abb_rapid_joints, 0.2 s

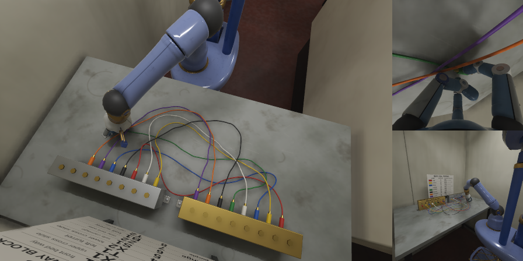R joints -32 40 -60 95 17 53 57, 543 -162 9, 4 -37 -93, 10 -92 37, 28, tips 0 27 99, 17 10 133, -17 10 133. Torso joints 397. Base. Camera 701 199 676, -34 -9 -94, -30 96 2
MoveAbsJ [-32.4,39.9,-59.6,95.3,17.5,53.2,57.0], vmax, fine, tool0;
g_MoveTo 28.4;
Set_thumb [0.0,27.1,99.2];
Set_index [17.0,9.8,132.6];
Set_middle [-17.0,10.3,132.7];
Set_torso [397.2];
Set_base [0.0,0.0,0.0];

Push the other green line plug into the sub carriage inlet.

MoveAbsJ [-32.5,40.2,-59.3,95.9,17.7,52.4,57.1], vmax, fine, tool0;
g_MoveTo 29.0;
Set_thumb [0.0,28.1,101.2];
Set_index [16.9,9.7,132.7];
Set_middle [-17.3,10.8,132.1];
Set_base [0.2,0.0,0.0];
